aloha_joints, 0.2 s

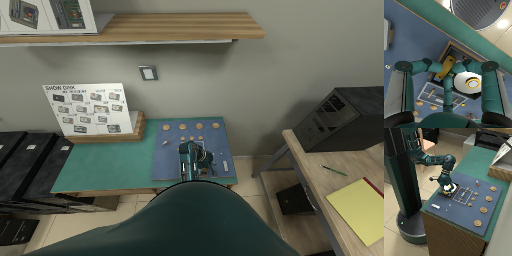R joints -11 1 108 -44 -105 -102, 390 -18 905, 1 -3 -100, -17 98 -3, 22, tips 0 -21 137, 16 9 136, -16 9 136. Torso joints 788. Base. Head 7 54. Camera 102 9 1673, 58 7 -81, 12 -99 0
[-0.199, 0.022, 1.880, -0.763, -1.829, -1.773, 0.15, 0.000, -0.021, 0.137, 0.016, 0.009, 0.136, -0.016, 0.009, 0.136, 0.788, 0.000, 0.000, 0.000, 0.122, 0.943]

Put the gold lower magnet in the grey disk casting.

[-0.198, 0.019, 1.872, -0.760, -1.820, -1.765, 0.05, 0.000, -0.019, 0.135, 0.014, 0.008, 0.135, -0.014, 0.008, 0.134, 0.788, 0.000, 0.000, 0.000, 0.122, 0.943]
